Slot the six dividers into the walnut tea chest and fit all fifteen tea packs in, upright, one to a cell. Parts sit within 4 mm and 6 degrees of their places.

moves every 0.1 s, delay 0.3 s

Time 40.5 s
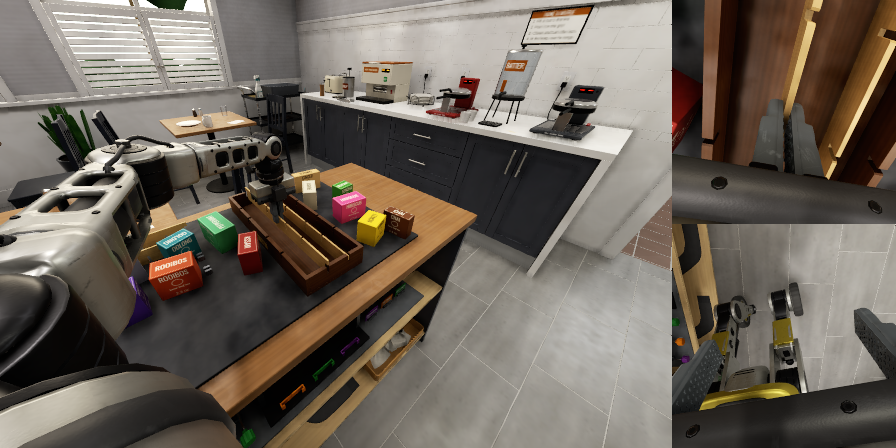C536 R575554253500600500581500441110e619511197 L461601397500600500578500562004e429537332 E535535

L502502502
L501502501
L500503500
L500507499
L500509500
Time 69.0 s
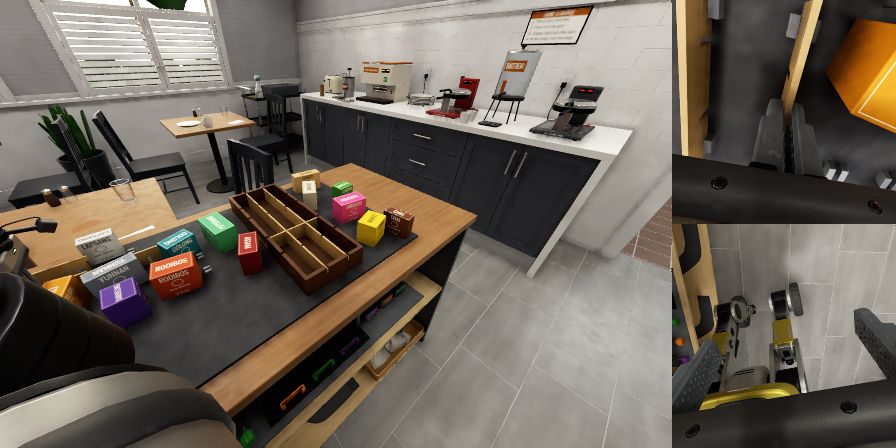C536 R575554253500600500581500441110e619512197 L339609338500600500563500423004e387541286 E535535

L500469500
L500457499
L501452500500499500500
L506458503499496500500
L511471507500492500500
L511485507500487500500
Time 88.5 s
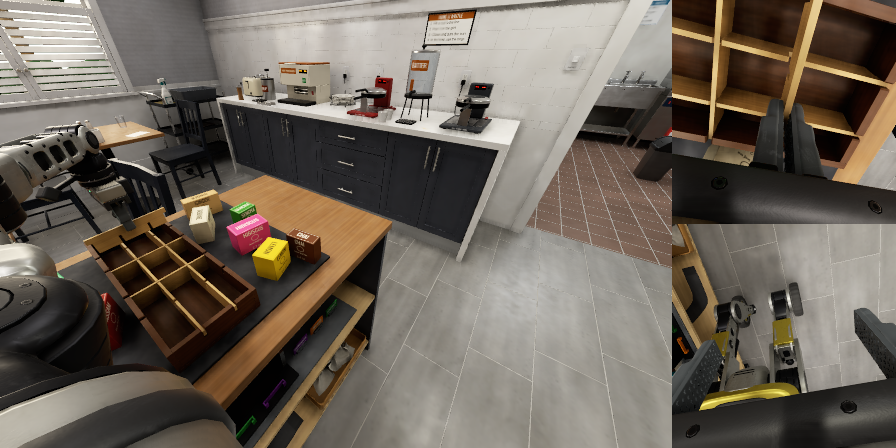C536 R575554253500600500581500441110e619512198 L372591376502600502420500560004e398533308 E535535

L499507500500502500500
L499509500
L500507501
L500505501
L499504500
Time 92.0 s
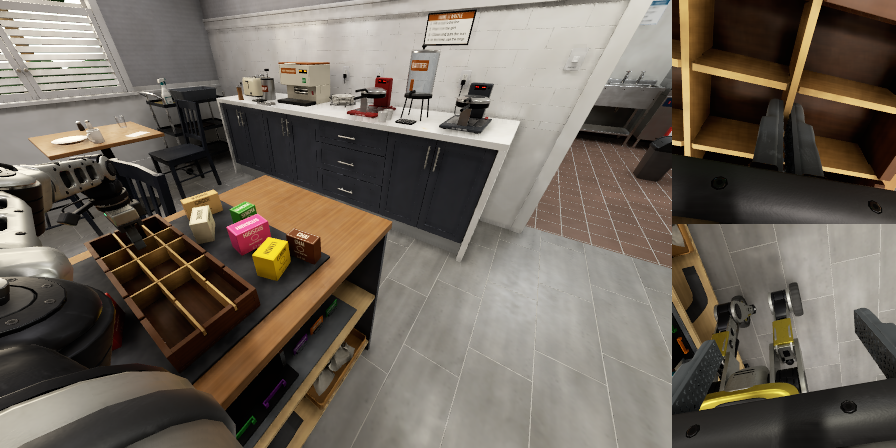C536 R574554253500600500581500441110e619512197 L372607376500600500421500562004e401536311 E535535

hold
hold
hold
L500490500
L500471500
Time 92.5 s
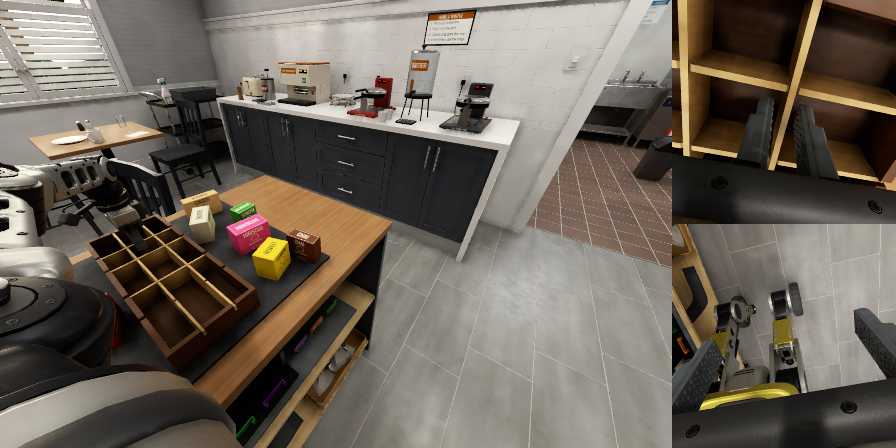C536 R575554253500600500581500441110e619512197 L372607376500600500421500562019e401536312 E535535

L498460499500502500500
L495463496500505500500
L494475496499509500503
L495488497499515500500
L498497498499519500500
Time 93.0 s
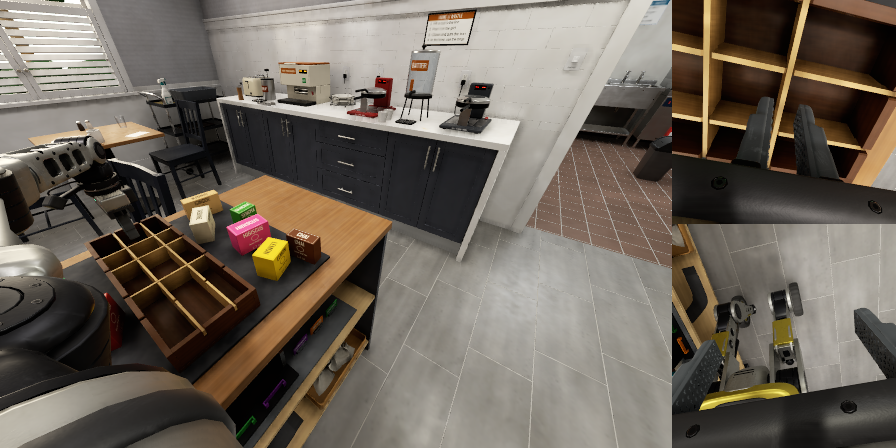C536 R574554253500600500581500441110e619512198 L371595375500600500423500563019e399534309 E535535

L497499497499519500500
L497500497499519499503
L497500497498519499500
L497500497498520500500
L496500498499520500500
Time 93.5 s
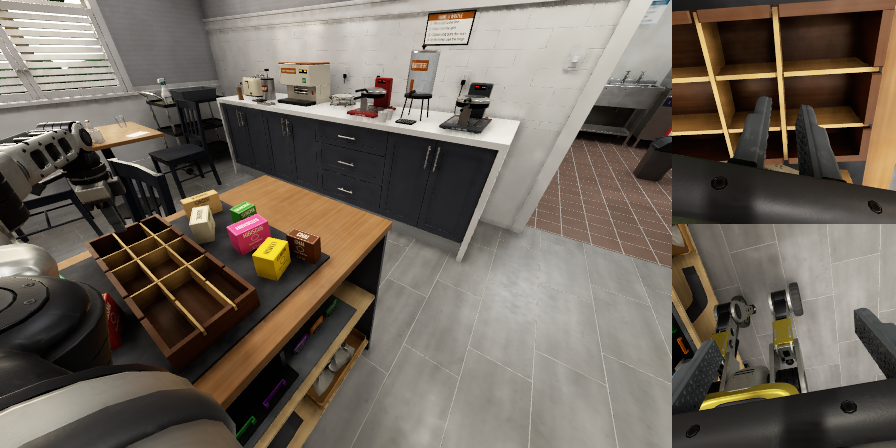C536 R574554253500600500581500441110e619512198 L369590374500600499445501584025e398533309 E535535

L495500497499519500504
L496500497499519500500
L496500496499519500500
L495500496499519499500
L495500496499520499500
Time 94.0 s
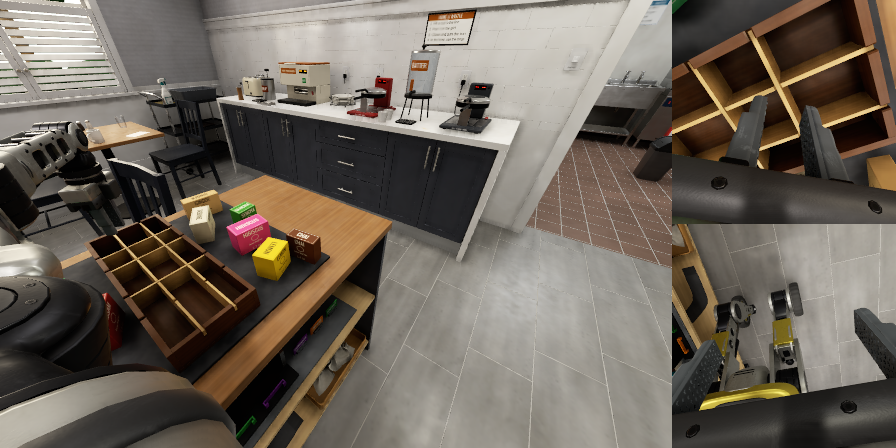C536 R574554253500600500581500441110e619512198 L367590372500600496479504598029e399533310 E535535

L495501497499520500500
L494501496499519500503
L494501496499519500500
L495500496499519500500
L494500495499519500500
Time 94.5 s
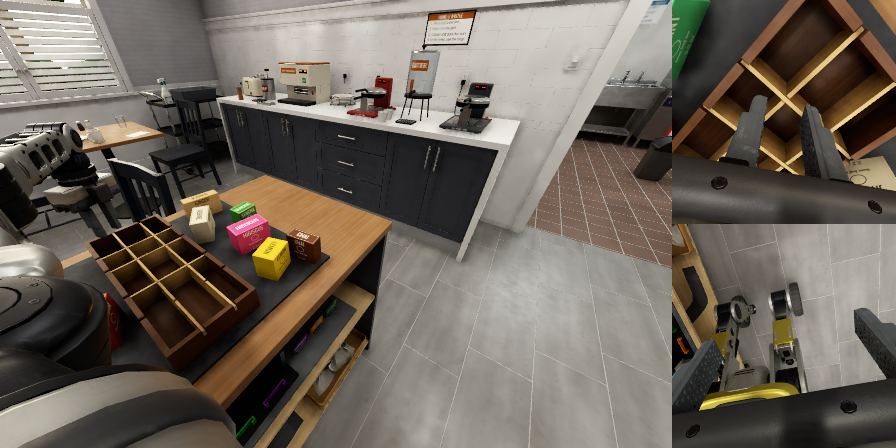C536 R575554253500600500581500441110e619512197 L364590370498600494516506599030e399533310 E535535

L493500495499519500500
L493501495499519500500
L493501496499520500500
L493500496499520500500
L494500496499519500500
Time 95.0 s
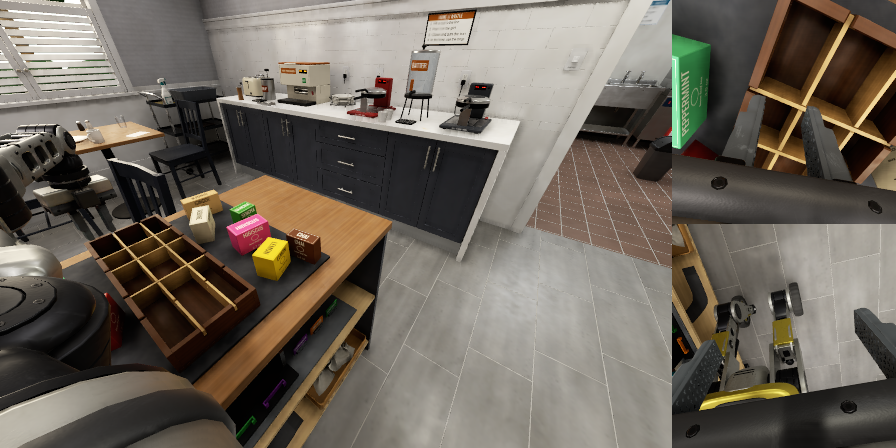C536 R575554253500600500581500441110e619512198 L360590368497600494550507586032e399533309 E535535

L495500496499519500500
L496500497499519501500
L496500498500519501500
L496501498500519501500
L496501498500520501500e494500492
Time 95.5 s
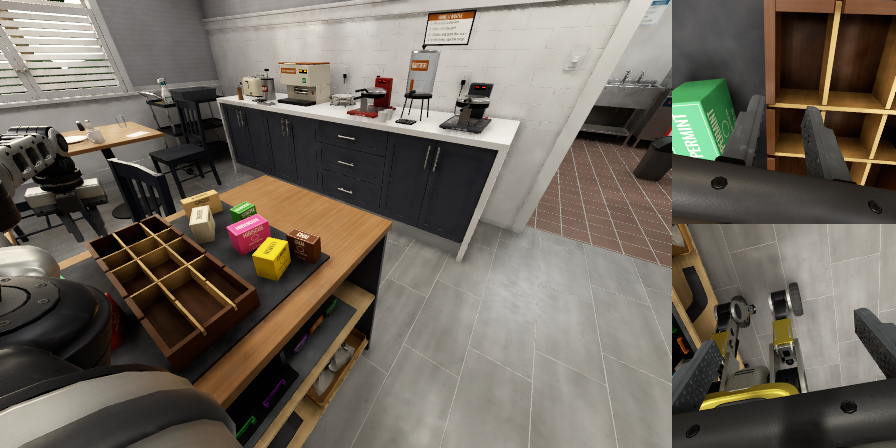C536 R575554253500600500581500441110e619512197 L357590365494600493578509562032e398532307 E535535

L495500498500520501500
L496500498500519501500
L496500497500519501500
L495500498500519501500
L495500498500519501500
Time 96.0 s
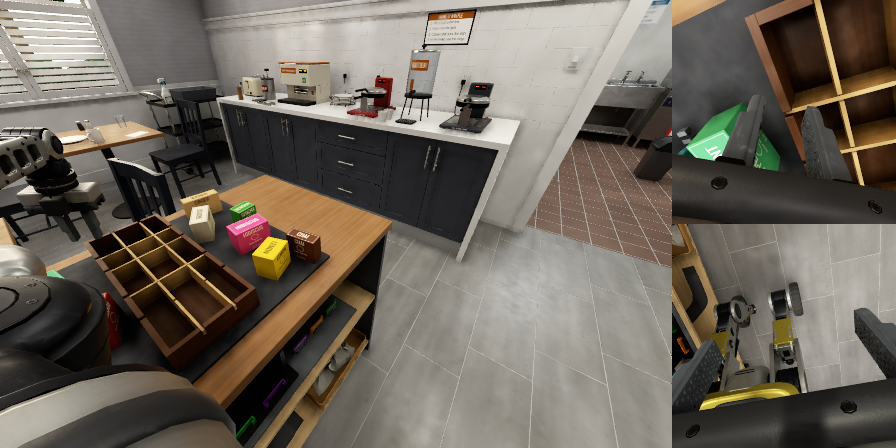C536 R574554253500600500581500441110e619511198 L355590364490599496595510529032e395531303 E535535

L496501498500519501500
L496500497500519501500
L496500497500519501500
L495500498500519501500
L495500498500519501500
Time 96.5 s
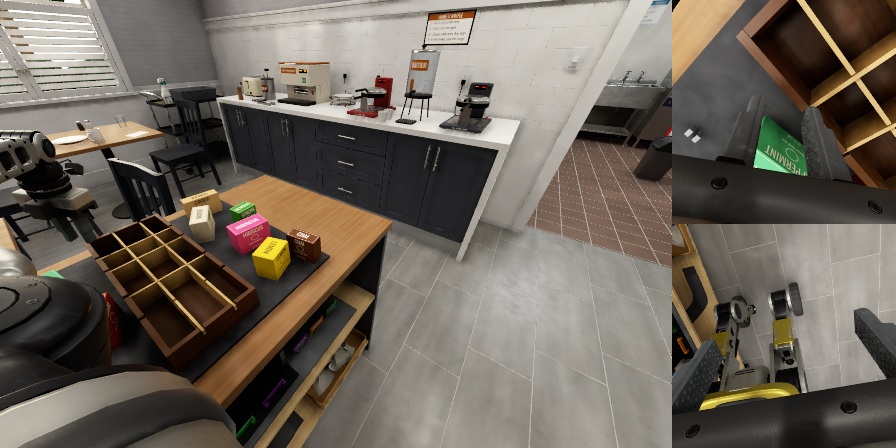C536 R575554253500600500581500441110e619511198 L353590363488599501599512493032e393529299 E535535

L496500498500519501500
L496501497499520501500
L496501497500520501500
L495500498500519501500
L495500498500518501500
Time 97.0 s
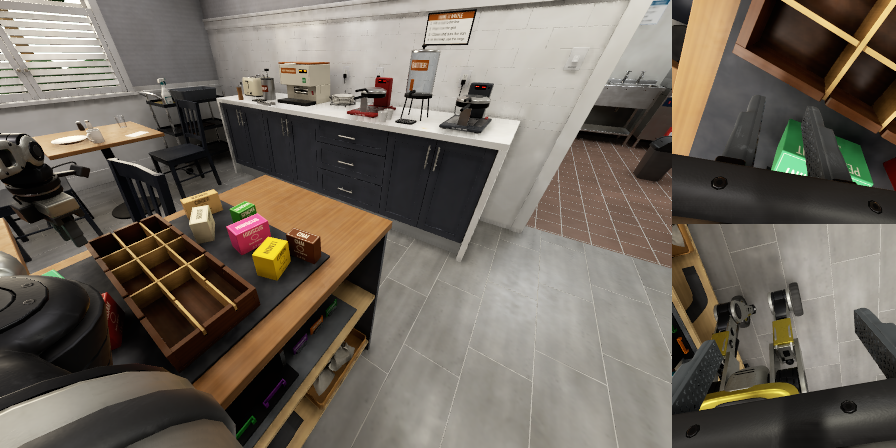C536 R574554253500600500581500441110e619511198 L350590362487599505590514458032e391528296 E535535

L496501498500517501500
L497500498500515501500
L498500498500511501500
L499500499500507501500
hold
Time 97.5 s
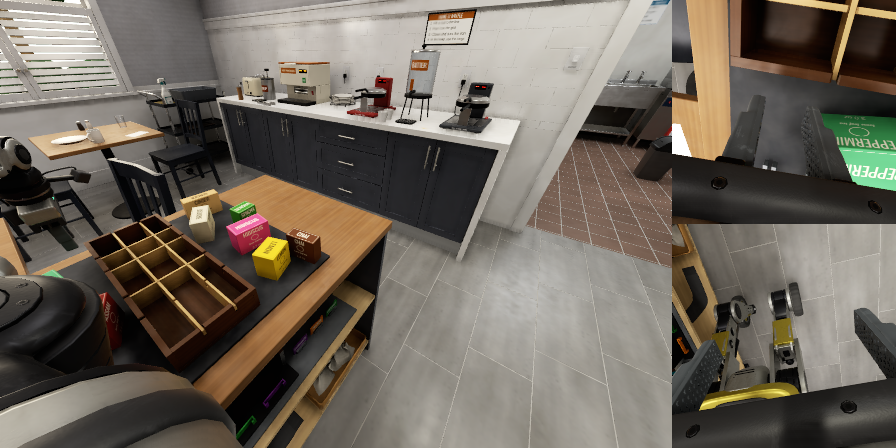C536 R574554253500600500581500441110e619511197 L348591361487599510570516430032e390528293 E535535

hold
hold
B499500496
B499500493
B500500494
B496500498
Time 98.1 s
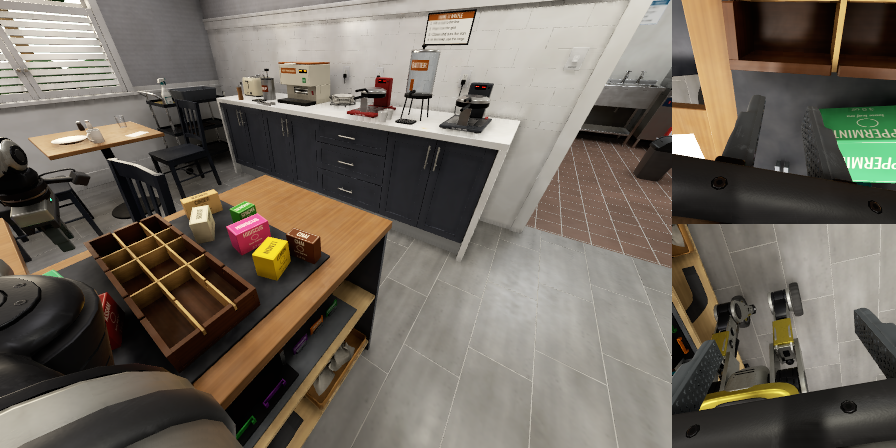C536 R575554253500600500581500441110e619511198 L347591360487599511563516424032e389528292 E535535

B486500500
B472500500
B460500500
B450500501
L499500499 B443500501
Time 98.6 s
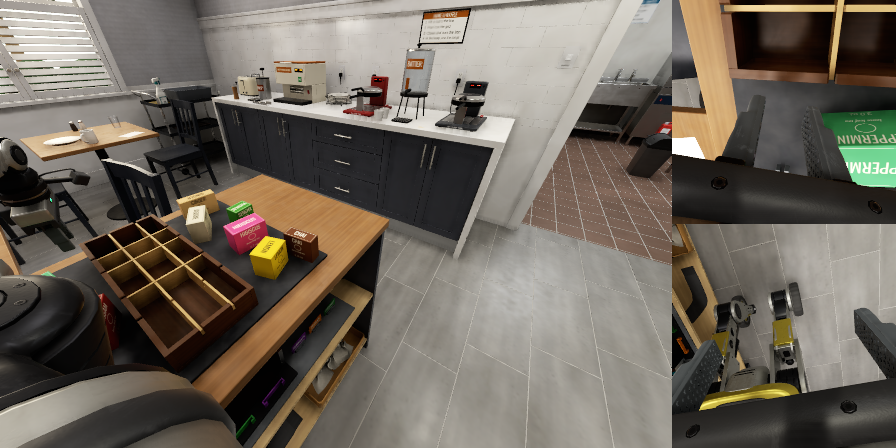C536 R574554253500600500581500441110e618511197 L347591360487599510563516424032e389528291 E535536

B439500501
B437500501
B439500501
B444500501
B451500501
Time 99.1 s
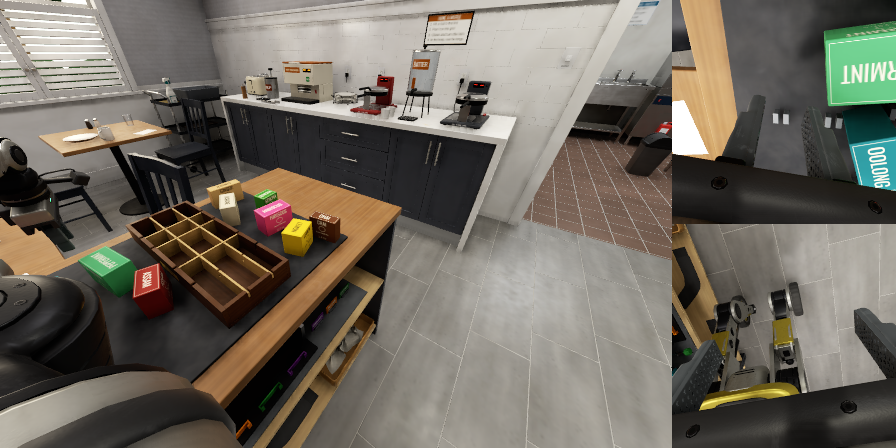C536 R574554253500600500581500441110e619511198 L347591360487599511563516424032e389528292 E535535

B460500500
B472500500
B485500500
B495500504
B500500517
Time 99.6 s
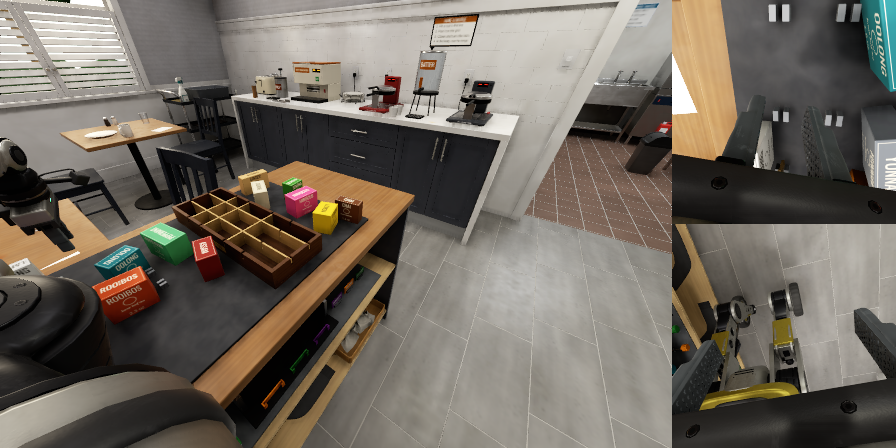C535 R575554253500600500581500441110e619511198 L347591360487599511563516424032e389528292 E535535

B501500534
L498500498 B501500550
R499500501 B500500558
L499500499 B499500557
B499500548
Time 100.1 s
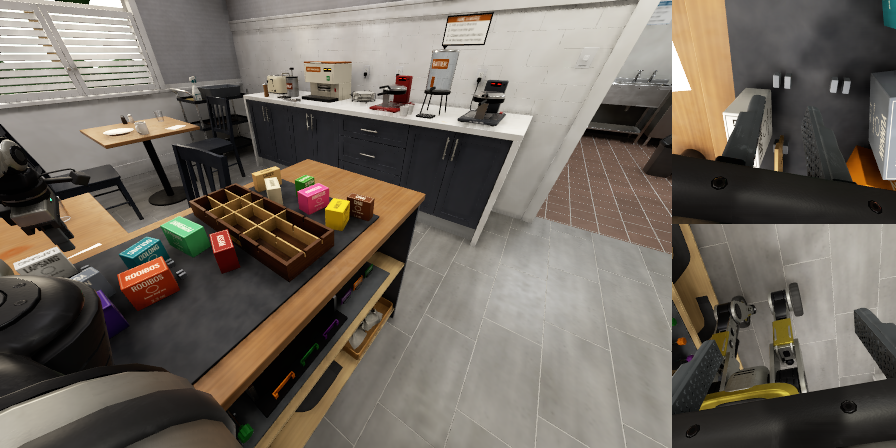C536 R574554253500600500581500441110e619511197 L347591360487599511563516424032e389528292 E535535

R500500499 L500500500 B500500534
L501500501 B500500516
R501500499 L502500502
hold
hold
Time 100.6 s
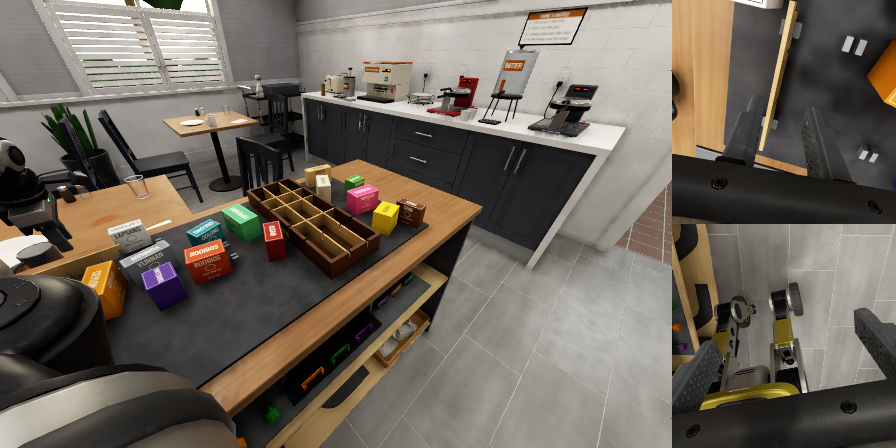C536 R574554253500600500581500441110e619511198 L347591360487599511563516424032e389528291 E535535

hold
hold
L496513504
L492526507499500499500
L493531507
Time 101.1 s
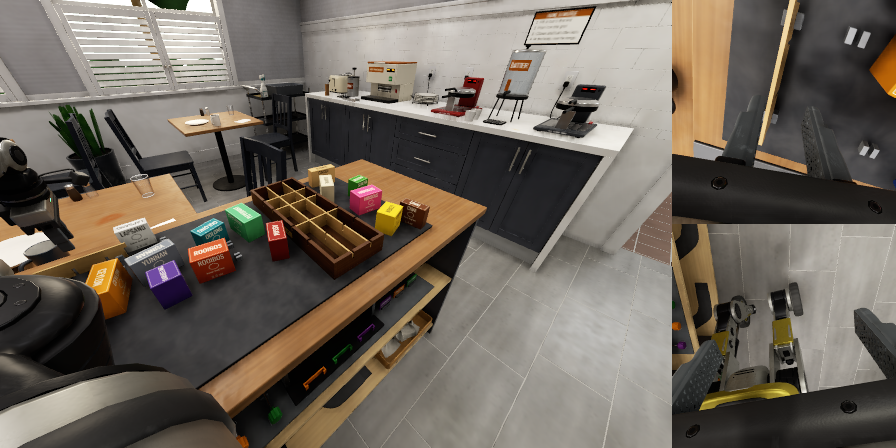C536 R575554253500600500581500441110e619511197 L347591360487599511563516424032e389528292 E535535

L495529505
L497523502
L498516502
L498509501
hold
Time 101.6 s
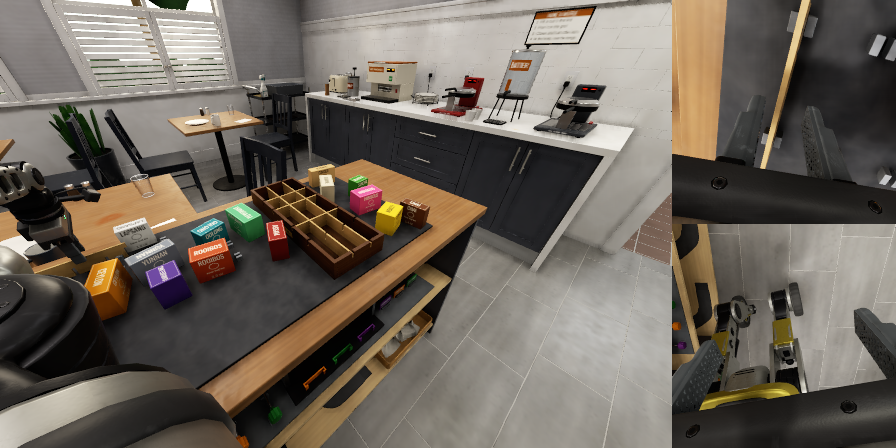C536 R575554253500600500581500441110e619511197 L344604363488599510563515424032e393534301 E535535

hold
L500499500500500500491
hold
L500500500500500500491
L500500500500500500491
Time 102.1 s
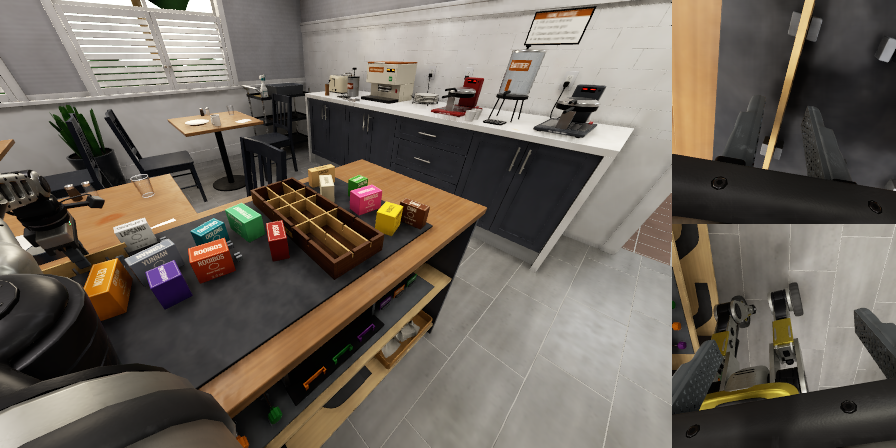C536 R575554253500600500581500441110e619511197 L344607363488599510563515424032e396536304 E535535

L500500500500500500492
L500500500500500500494
L500500500500500500496
L500500500500500500497
hold
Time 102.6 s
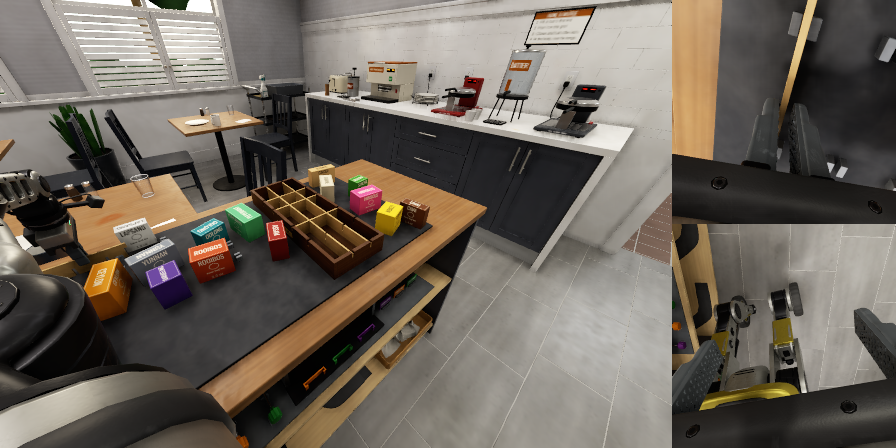C536 R575554253500600500581500441110e619511197 L344607363488599510563515424006e396536304 E535535

hold
L500499500
L500491500
L501483500
L507480500500500499500
L515485502498500498500
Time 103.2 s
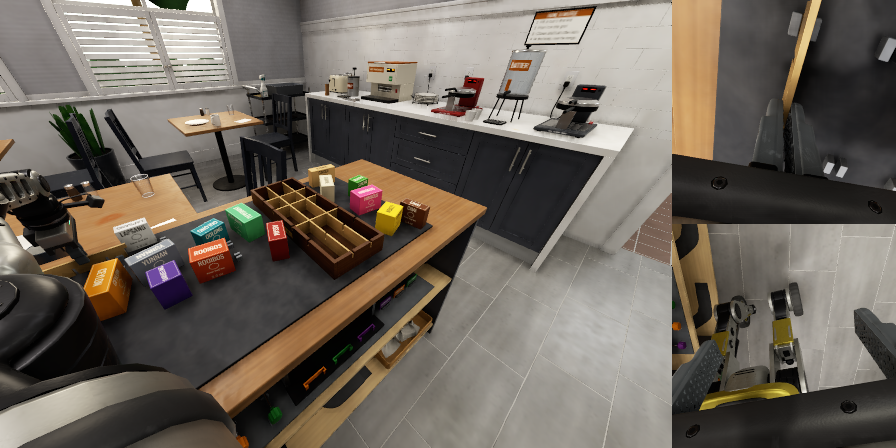C536 R575554253500600500581500441110e619511197 L344607363489599510563515424004e396536304 E535535

L525493503495500496500
L533497503494500494500
L533501503494500494500
L526505502495500496500
L515511502497500497500
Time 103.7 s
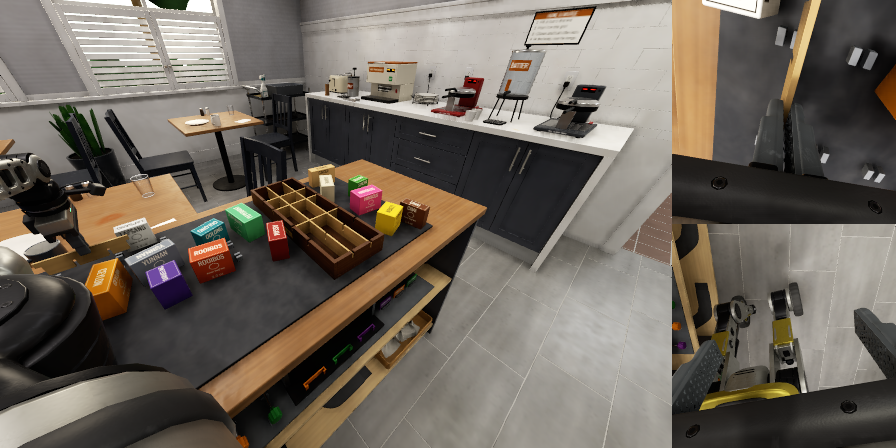C536 R575554253500600500581500441110e619511197 L350600364491599506563510423004e393533301 E535535

L505516501
L501516500
L500513500
L500507500
hold
